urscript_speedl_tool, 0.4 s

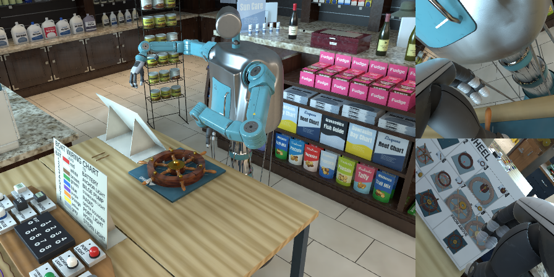R -428 727 2082, 0 100 0, -51 0 -86, 32, tips 15 23 124, 21 71 126, 4 71 125. L -11 838 1560, 0 100 0, -26 0 -97, 60, tips 15 -9 124, 21 -84 125, 4 -84 125. Base. Camera 991, -1 47 88, 100 3 0

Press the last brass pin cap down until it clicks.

halt
